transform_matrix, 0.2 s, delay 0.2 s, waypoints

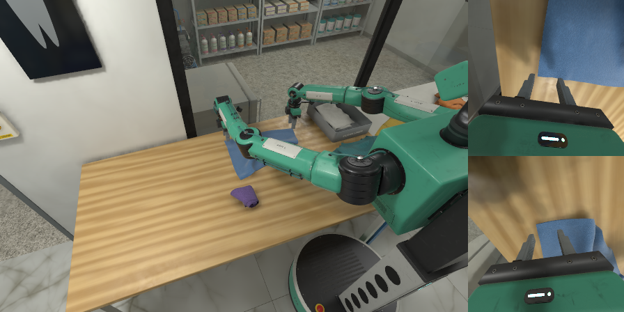R 728 67 55, -10 1 -99, -98 16 10, 48. L 755 454 52, -10 0 -99, -99 -1 10, 47. Base. Camera -215 689 990, 64 -18 -74, -30 -95 -2
right matrix: -0.163 -0.981 -0.101 0.728 -0.987 0.163 0.009 0.067 0.007 0.101 -0.995 0.055; gripper: 0.048
left matrix: 0.006 -0.995 -0.100 0.755 -1.000 -0.005 -0.005 0.454 0.004 0.100 -0.995 0.052; gripper: 0.047
base: 0.000 0.000 0.000

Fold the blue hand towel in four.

right matrix: -0.171 -0.980 -0.102 0.726 -0.985 0.170 0.014 0.071 0.004 0.103 -0.995 0.029
left matrix: 0.006 -0.995 -0.102 0.754 -1.000 -0.005 -0.005 0.454 0.004 0.102 -0.995 0.026
